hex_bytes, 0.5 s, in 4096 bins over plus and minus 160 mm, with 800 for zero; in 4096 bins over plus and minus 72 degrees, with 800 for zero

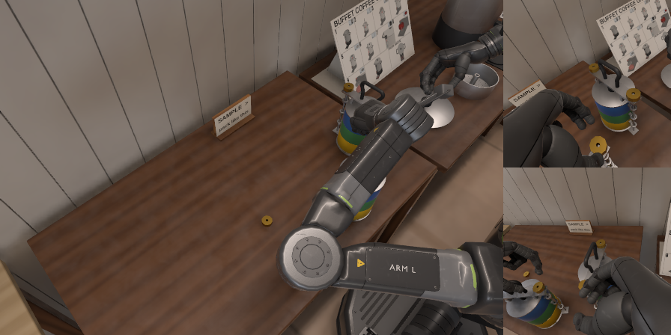R 440 613 675, -41 65 -63, -73 17 66, 20, tips 15 29 124, 21 65 125, 4 64 125, -12 65 121, -27 68 110. L 291 653 578, 30 94 15, 44 0 -90, 40, tips 14 -19 124, 24 -74 126, 7 -74 125, -10 -40 66, -21 -39 60. Base. Camera 883, -1 81 59, 100 1 0

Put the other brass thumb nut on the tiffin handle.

800800800800800800C8C80080080080080080080080080080080080080080080085C8016F8800800800966800800800800800800800800800800800800800800800800800800
